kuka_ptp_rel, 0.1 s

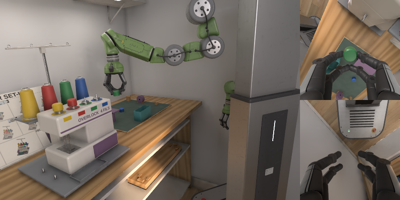R joints -28 -56 60 60 21 -76 -41, 230 -118 687, 0 0 -100, 0 100 0, 40, tips 18 -28 146, 18 28 147, -18 28 147, -18 -28 147. L joints 68 -18 87 44 63 -151 -114, 236 580 1016, 0 -1 -100, 32 95 -1, 26, tips 18 21 146, 18 -21 146, -18 -6 141, -18 5 141. Torso joints 776. Base. Camera -742 719 1236, 92 -29 -27, -32 -94 -7

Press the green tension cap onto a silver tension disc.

R: GRIP(39.9)
L: PTP_REL {A1 2.52, A2 3.51, A3 0.64, A4 -3.88, A5 0.99, A6 -1.20, A7 1.04}
L: GRIP(11.2)
L: SET_thumb({thumb_x 0.0, thumb_y 1.0, thumb_z 0.5})
L: SET_index({index_x 0.0, index_y -1.0, index_z 0.5})
L: SET_ring({ring_x 0.0, ring_y 1.0, ring_z 0.5})
